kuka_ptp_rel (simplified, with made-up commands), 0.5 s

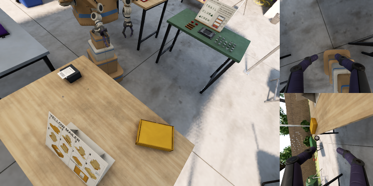R joints 128 -7 -126 121 -75 -37 41, 495 -105 223, 87 0 -50, -50 0 -87, 56, tips 0 -36 146, 0 36 147. L joints 120 23 -112 129 -69 2 -76, 350 186 135, 21 0 -98, 0 -100 0, 45, tips 0 31 146, 0 -31 147. Torso joints 472. Base. Camera 1369 -470 952, -38 39 -84, 54 83 15

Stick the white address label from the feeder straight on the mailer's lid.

R: PTP_REL {A1 -0.11, A2 -0.21, A3 0.10, A4 -0.55, A5 0.12, A6 0.25, A7 -0.44}
R: GRIP(56.1)
L: PTP_REL {A1 -0.11, A2 0.46, A3 -0.17, A4 -0.07, A5 0.10, A6 -0.12, A7 -0.52}
L: GRIP(45.1)
SET_base({forward -9.9, left -113.6, turn_left 7.22})
